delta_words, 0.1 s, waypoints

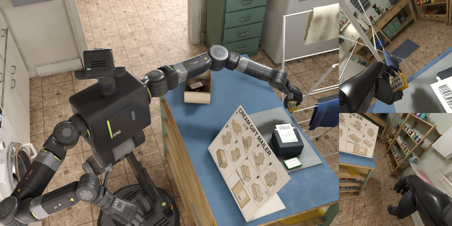R -179 1151 564, 10 99 1, 93 -10 -35, 44, tips 15 18 124, 21 76 125, 4 76 126, -12 77 122, -27 79 109. L 573 1285 1230, 0 100 0, -97 0 -23, 23, tips 15 -22 124, 16 -76 125, 6 -44 65, -9 -40 58, -21 -40 53. Base. Camera 1412, -3 73 68, 100 4 0

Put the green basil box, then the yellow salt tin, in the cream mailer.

R right 0 tipaway 0 close 1t500500500m500500500r500500500l500500500 L up 4 tipaway 0 close 14t502479495i502521495m500500498r500500500l500500500 B500500500
